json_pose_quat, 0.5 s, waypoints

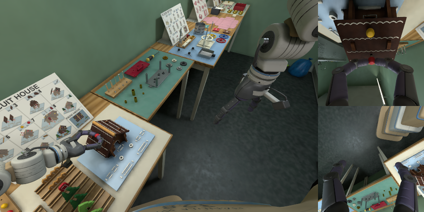R 294 -331 311, 0 0 -100, -11 99 0, 123, tips 0 -70 146, 0 70 147. L 444 153 140, 58 -60 -55, 72 70 0, 11, tips 0 16 130, 0 -12 130. Base. Camera 91 -20 673, 63 -17 -76, -26 -97 0
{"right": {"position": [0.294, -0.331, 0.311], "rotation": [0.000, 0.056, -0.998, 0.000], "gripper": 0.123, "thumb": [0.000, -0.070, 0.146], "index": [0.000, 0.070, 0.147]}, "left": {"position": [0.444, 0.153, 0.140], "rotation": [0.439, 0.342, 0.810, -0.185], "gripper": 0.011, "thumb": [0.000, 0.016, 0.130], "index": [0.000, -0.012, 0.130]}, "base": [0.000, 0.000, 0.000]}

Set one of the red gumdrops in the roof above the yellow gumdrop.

{"right": {"rotation": [0.000, 0.056, -0.998, 0.001]}, "left": {"position": [0.446, 0.151, 0.137], "rotation": [0.441, 0.349, 0.803, -0.198], "gripper": 0.000, "thumb": [0.000, 0.013, 0.128], "index": [0.000, -0.007, 0.128]}}
